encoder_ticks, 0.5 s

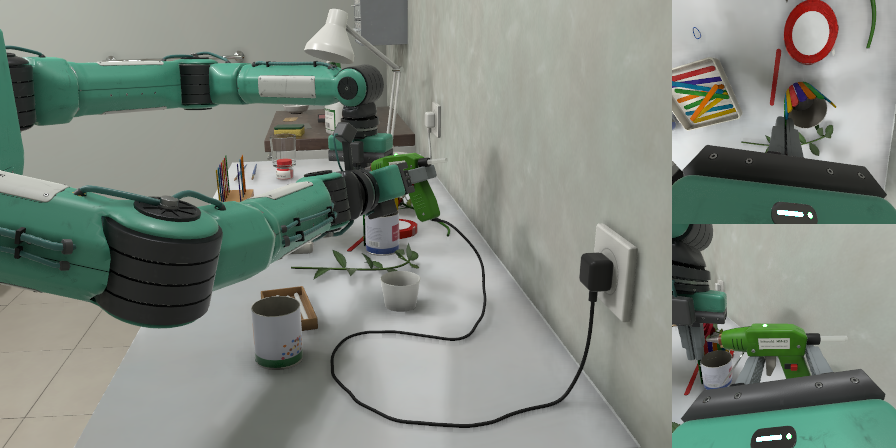R joints 75 4 -92 75 156 25 80, 734 241 181, 68 73 -3, 69 -62 37, 55. L joints 84 54 -84 85 87 -90 -83, 652 396 106, 0 0 -100, 92 -39 0, 1. Torso joints 529. Base. Camera 636 -801 438, -3 95 -30, 100 2 -4
2903,2091,1006,2899,3828,2334,2956,55,3006,2668,1087,3014,3032,1021,1107,1,529,0,0,2048

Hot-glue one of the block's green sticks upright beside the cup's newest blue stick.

2903,2091,1007,2900,3828,2334,2956,55,2998,2661,1091,3002,3029,1024,1209,0,529,0,0,2048
